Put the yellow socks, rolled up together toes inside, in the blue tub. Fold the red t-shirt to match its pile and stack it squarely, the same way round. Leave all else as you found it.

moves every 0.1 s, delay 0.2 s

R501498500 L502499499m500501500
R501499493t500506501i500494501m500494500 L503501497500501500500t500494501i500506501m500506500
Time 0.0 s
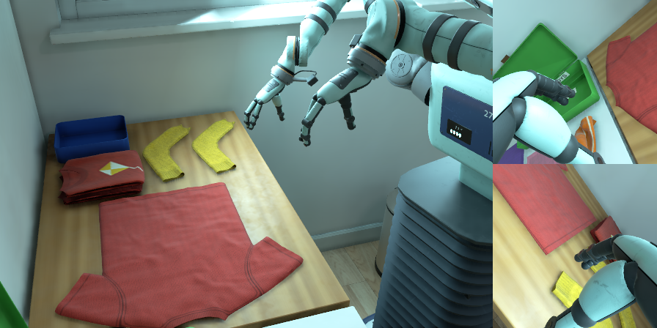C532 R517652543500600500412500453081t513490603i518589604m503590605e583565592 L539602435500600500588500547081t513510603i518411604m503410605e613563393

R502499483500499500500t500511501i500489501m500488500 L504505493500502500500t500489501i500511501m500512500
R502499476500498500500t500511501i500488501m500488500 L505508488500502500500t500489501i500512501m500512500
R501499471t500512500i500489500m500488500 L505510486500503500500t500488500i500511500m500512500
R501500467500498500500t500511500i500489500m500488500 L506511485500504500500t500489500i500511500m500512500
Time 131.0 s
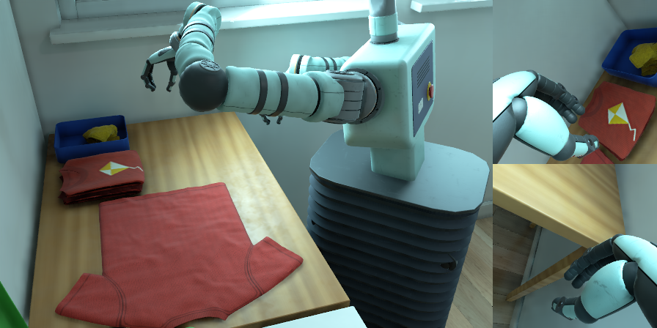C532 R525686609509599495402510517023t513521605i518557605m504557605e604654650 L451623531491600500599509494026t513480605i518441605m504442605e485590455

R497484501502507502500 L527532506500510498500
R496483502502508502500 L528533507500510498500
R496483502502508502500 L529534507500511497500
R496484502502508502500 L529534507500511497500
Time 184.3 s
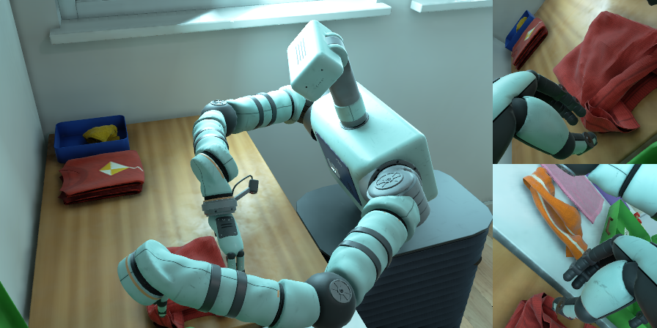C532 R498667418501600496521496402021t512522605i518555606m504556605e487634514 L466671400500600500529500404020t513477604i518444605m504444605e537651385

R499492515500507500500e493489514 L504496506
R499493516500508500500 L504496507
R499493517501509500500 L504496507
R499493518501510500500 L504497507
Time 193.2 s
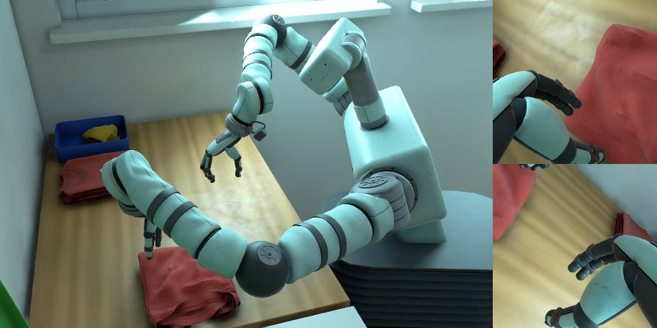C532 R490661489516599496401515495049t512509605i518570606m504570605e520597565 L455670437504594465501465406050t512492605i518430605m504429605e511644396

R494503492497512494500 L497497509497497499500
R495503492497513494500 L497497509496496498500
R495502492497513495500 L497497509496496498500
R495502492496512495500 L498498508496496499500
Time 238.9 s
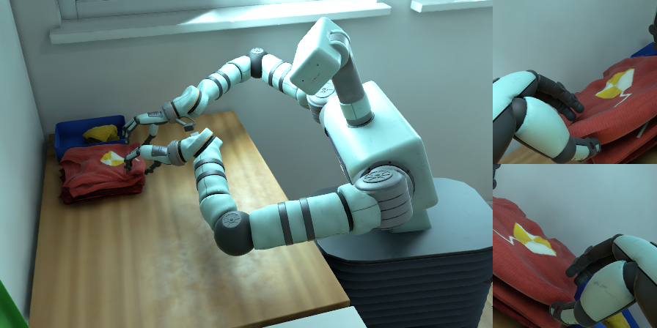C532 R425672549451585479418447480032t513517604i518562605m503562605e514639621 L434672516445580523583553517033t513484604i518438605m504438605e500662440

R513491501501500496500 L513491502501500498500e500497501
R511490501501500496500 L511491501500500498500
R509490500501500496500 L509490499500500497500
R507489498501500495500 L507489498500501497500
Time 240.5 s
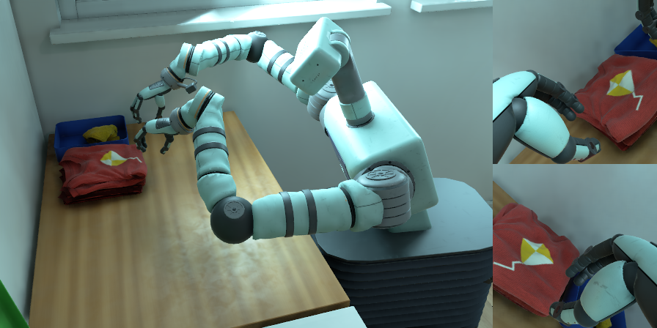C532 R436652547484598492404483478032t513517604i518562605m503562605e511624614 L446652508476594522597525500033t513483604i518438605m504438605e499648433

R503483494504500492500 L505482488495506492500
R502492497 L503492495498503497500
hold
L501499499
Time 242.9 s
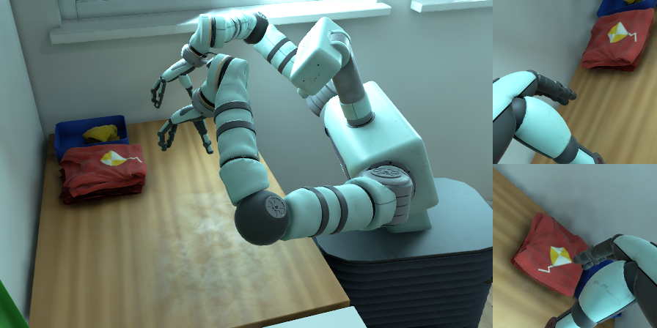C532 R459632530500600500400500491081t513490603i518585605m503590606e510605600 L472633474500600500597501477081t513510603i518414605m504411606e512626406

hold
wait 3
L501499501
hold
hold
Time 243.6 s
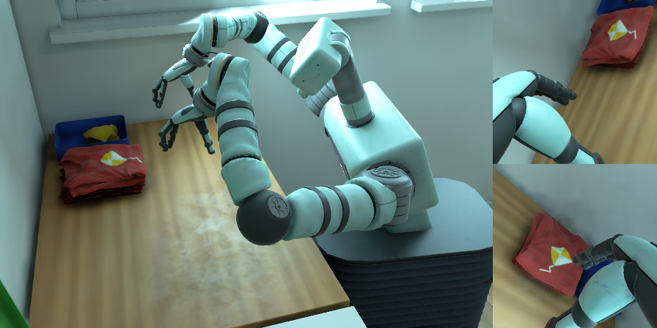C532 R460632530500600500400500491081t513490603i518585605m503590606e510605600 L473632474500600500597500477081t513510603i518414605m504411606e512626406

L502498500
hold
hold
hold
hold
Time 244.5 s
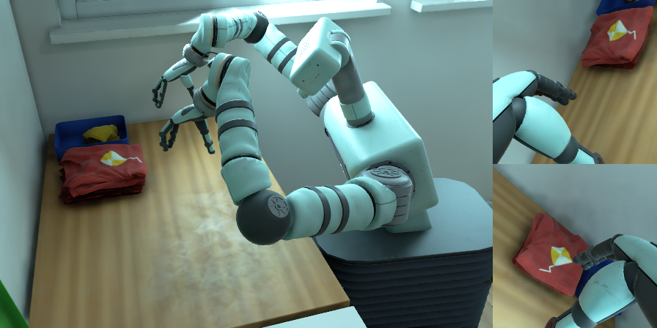C532 R460632530500600500400500492081t513490603i518585605m503590606e510605600 L473632474500600500597500477081t513510603i518414605m504411606e512625406

hold
hold
hold
hold
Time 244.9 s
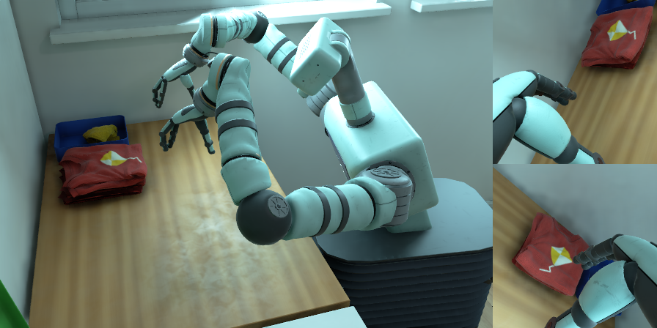C532 R460632530500600500400500492081t513490603i518585605m503590606e510605600 L473632474500600500597500477081t513510603i518414605m504411606e512625406

done
